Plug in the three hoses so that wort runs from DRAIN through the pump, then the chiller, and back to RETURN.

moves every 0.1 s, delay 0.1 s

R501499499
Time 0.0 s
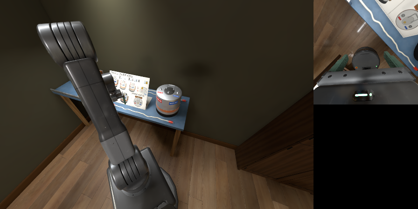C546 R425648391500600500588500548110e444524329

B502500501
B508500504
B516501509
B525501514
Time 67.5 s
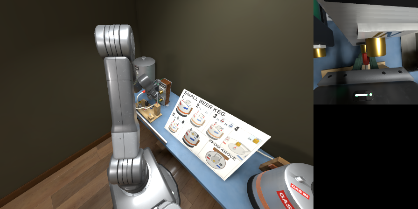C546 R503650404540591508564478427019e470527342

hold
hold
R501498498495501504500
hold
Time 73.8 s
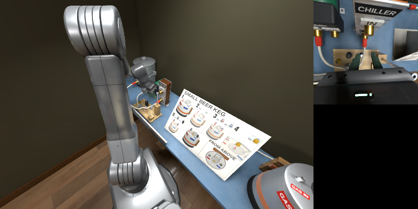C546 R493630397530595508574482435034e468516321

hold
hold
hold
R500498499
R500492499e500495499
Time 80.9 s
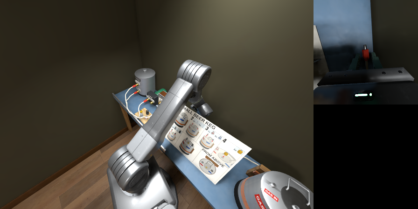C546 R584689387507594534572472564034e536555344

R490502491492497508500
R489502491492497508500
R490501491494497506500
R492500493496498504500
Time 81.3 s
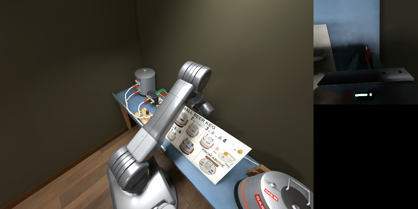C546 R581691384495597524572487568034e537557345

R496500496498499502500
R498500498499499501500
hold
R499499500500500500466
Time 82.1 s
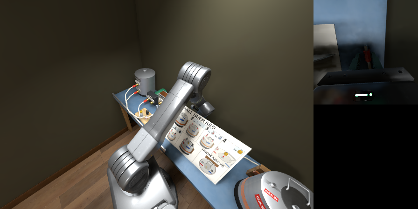C546 R579691382490598520571493571032e537557345

hold
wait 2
R499497499
R498492499
R494483501499500501500
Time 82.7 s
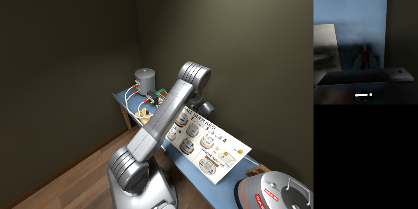C546 R579691382490598520571493571019e537557345

R490475503499499501500
R485466505498498501500
R481460508498497502500
R477457512498496502500
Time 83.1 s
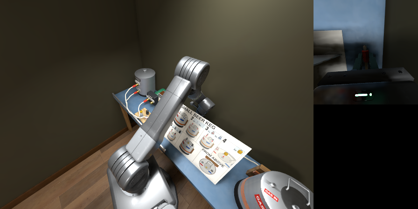C546 R575681383489598518570495572019e531550343

R475458515498494502500
R474460518499493501500
R473461520499492501500
R470462521499491501500
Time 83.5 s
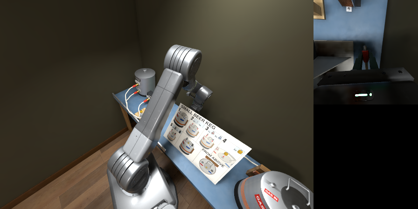C546 R565663389485598515564498577019e521540341

R469463521499490501500
R467465516500488501500
R465467511500486501500
R463471502500484500500
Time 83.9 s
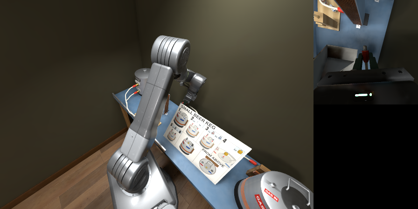C546 R552648398482598511551500586019e510533339

R462475493500483500500
R461482482500482500500
R462488475499482500500
R463496469499483500500
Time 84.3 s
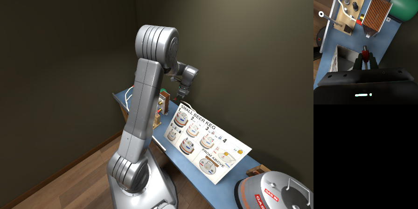C546 R536637396480598506529499596019e499525333

R464502465500484500500
R465509464500486500500
R466514464500488500500
R467519466500490500500
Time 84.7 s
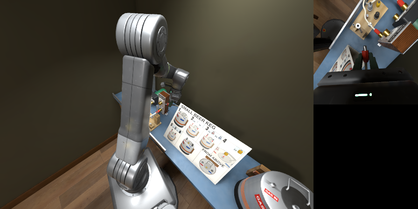C546 R521638382480598501505500600019e491519325

R469523467500492499500
R470527468500494499500
R470529469500495498500
R470531471500496497500
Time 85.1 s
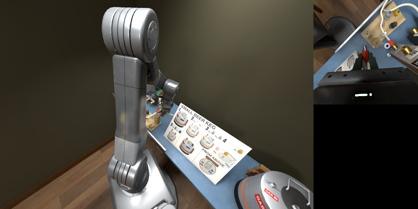C546 R508648368481598499493500600019e486517322

R469531473501496496500
R468531475501497496500
R467531476501498496500
R464529479501499496500
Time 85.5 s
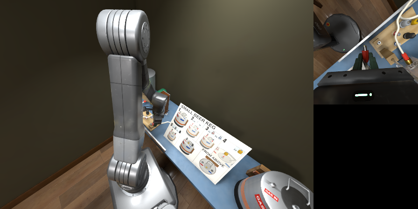C546 R495661356486599499487499599019e481518327

R460525483502500496500
R456519486501501496500
R453514489501503497500
R451510493501504498500
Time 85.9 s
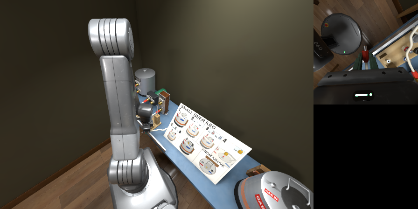C546 R478673349493600500486499599019e468523336

R449507496500504499500
R448505499500504500500
R448503501500504501500
R449502504500504502500
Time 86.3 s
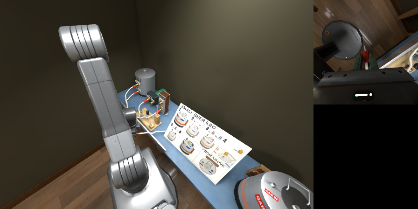C546 R457677347496600501492498600019e447526336

R449501506499504503500
R448501508499504503500
R448500509499504503500
R449500510500504503500
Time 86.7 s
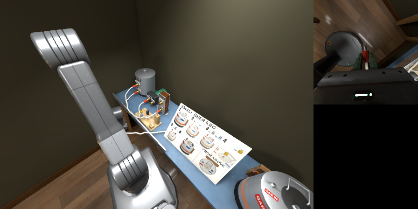C546 R435678349493600501498499600019e433528330

R450500510500504504500
R450500510500504504500
R450500510500504503500
R450500510500504503500
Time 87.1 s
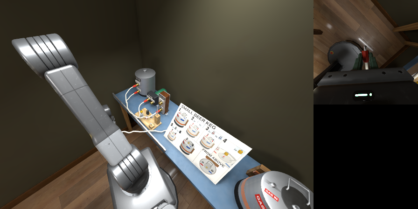C546 R413678353489599501504499600019e425531326

R451500510500503504500
R454500509500503504500
R458500508500503503500
R466500506
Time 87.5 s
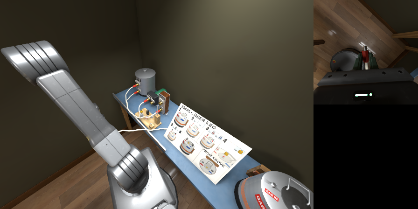C546 R392679358485599502509500600019e417534324

R476499504500501501500
R486499502
R493499501
R498499500500500501500
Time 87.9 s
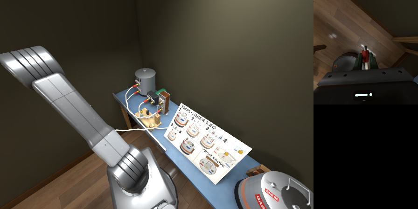C546 R381679360483599502511500599019e413537324

hold
hold
R501499500
hold
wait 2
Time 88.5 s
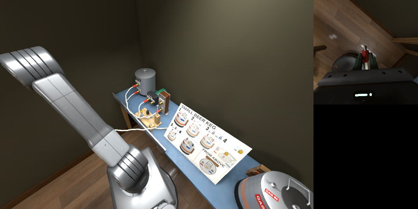C546 R380679360483598502511500599019e412537324

R502499500
hold
hold
hold
R502497497
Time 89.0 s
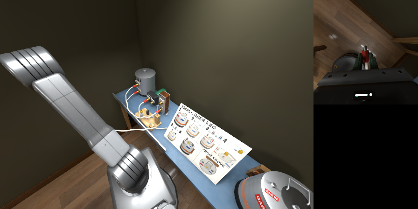C546 R380679360483598502511500599019e412537324

R503494493500499500500
R505489485500497501500
R508484478500495502500
R511478471500494502500
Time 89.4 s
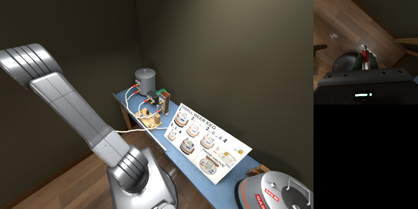C546 R381676355482598501509500600019e414535321

R512474465500493502500
R512472462500492503500
R512471461500492503500
R510471461500492503500
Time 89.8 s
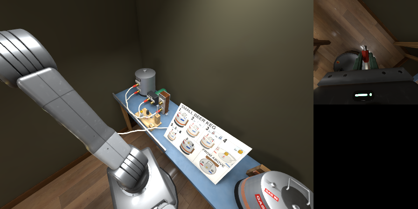C546 R386665341478597500498500600019e423525311

R508472459499492503500
R505473458499492503500
R502474458499491503500
R499475458499491503500
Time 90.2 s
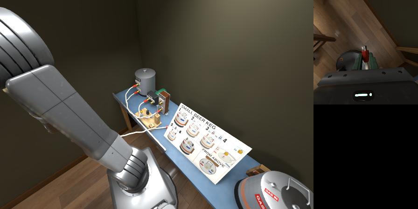C546 R389653324474596497486499599019e436516297

R496476458499492503500
R494478460498492503500
R493480463498493503500
R494484471499495503500
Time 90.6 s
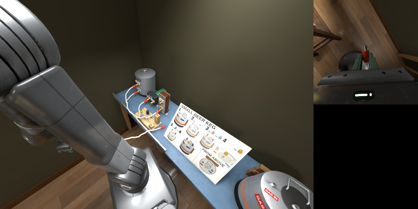C546 R387643306470595492474500597019e449511287

R496488478499496502500
R497493487499497501500
R498496493499498501500
hold
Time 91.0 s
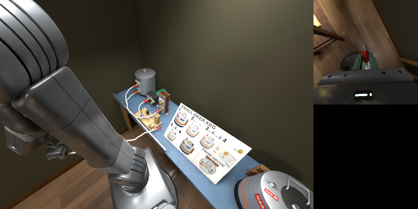C546 R385639298468594490469500595019e456509283

R500499500
hold
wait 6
R501500503500502500500
R502501507500505500500
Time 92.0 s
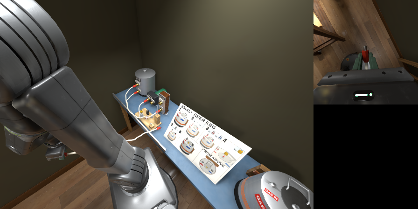C546 R385639298468594489468500595019e456509283

R504502513501509499500
R505503519501512498500
R506504524500515498500
R507505527500518498500
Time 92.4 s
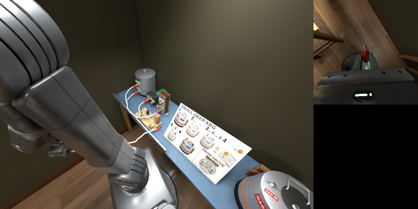C546 R386639303468595493480500598019e455509284

R508505528501519498500
R508505528501519498500
R508505528500519498500
R508505528500519498500
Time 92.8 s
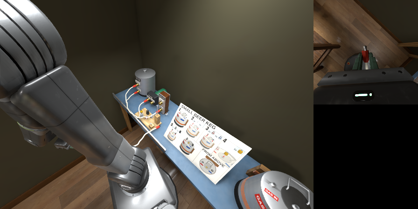C546 R389642314470595502507500600019e452510286

R508505528500519498500
R508505528500519498500
R508504528500518498500
R509505528499518498500
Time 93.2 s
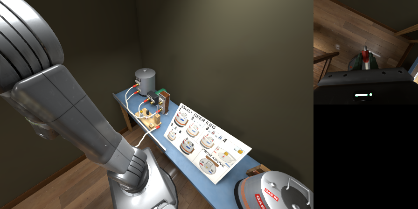C546 R392644326475596509535500594019e448511290

R509505528499519499500
R509505528500519499500
R511505527500519498500
R512505527499519499500
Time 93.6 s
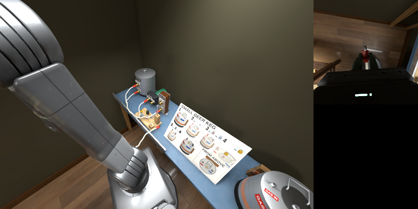C546 R395646338480597514559500581019e444513295

R512506527499519499500
R512506527500519499500
R513506526500519499500
R515505525499518500500
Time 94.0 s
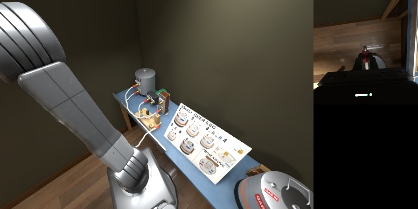C546 R400649350486597518579500561019e441515301

R516506526499518500500
R516506526500519499500
R517506525500519499500
R518506525500519500500
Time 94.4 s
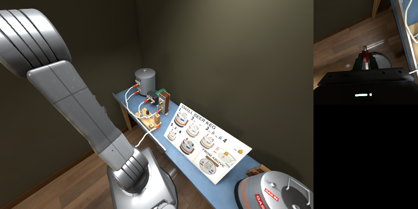C546 R406652361492598520593500536019e439517308

R519507525500519500500
R520507524500519500500
R521507524500519500500
R523507524501518500500
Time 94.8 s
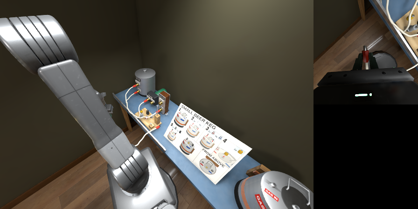C546 R414655372498598520600500509019e438520316

R524507525501518500500
R525508525500519500500
R527508525500519500500
R530508525500519500500
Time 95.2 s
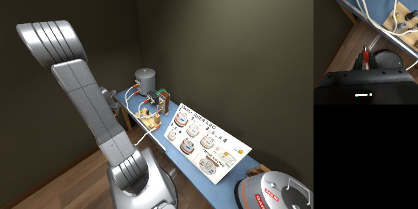C546 R424659383504598520598500481019e439523325

R533508525500519500500
R535508526501519500500
R539509526501518499500
R542510526500518499500
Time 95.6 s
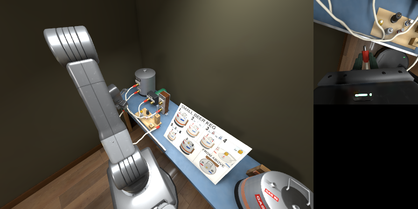C546 R436662392508598519590501457019e442527335

R543512526500517500500
R544513526500515500500
R543515526500512500500
R542517525500510500500
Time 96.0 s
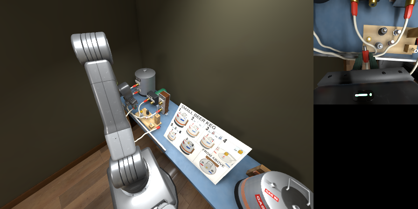C546 R456668405513598515575500434019e449533346

R537518522501507500500
R532517519501504499500
R523514515500502499500
R516510510500501500500
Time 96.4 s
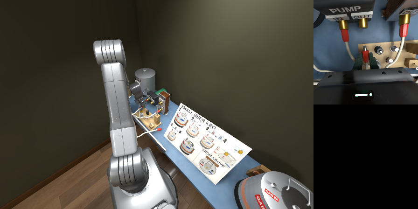C546 R472676415515598514567500426019e457541357

R509506505
R504503502
hold
hold
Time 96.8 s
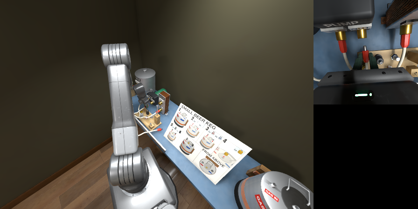C546 R476679419515598513566500425019e460545361

hold
hold
hold
R499498498
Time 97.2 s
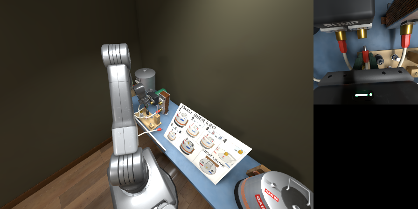C546 R476679419515598514566500425019e460545361

hold
hold
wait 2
R501500501
R503500504501500499500
